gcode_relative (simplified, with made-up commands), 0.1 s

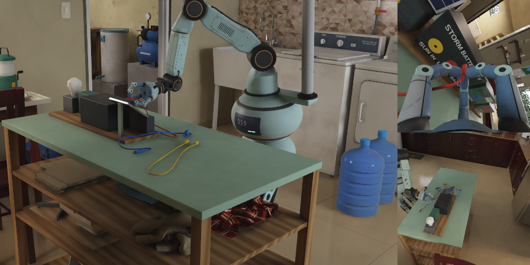R 505 -289 105, 98 -3 -18, 6 -87 49, 8, tips 0 -13 132, 10 6 129, -10 7 132. Base. Camera 1797 1297 565, -71 -65 -28, -68 73 3

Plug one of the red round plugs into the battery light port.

G91 G1 X-2.2 Y0.4 Z-14.8 A0.0 B-0.6 C0.0 S0.0
